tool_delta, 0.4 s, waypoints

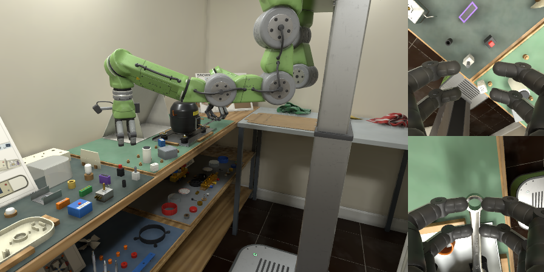R 77 373 1526, 2 100 8, 82 3 -57, 13, tips 19 -16 130, 18 14 130, -18 11 130, -18 -12 130. L -249 300 871, 0 100 3, -35 -2 94, 35, tips 18 26 131, 18 -25 131, -18 -26 131, -18 25 130. Base. Camera 1248, 1 29 96, 100 -2 0

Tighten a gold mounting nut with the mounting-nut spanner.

R500503500499500500487t500510494i501484490m501487493r501515492 L500500500500500500501t500500500i500499500m500500500r500500501 B500500500
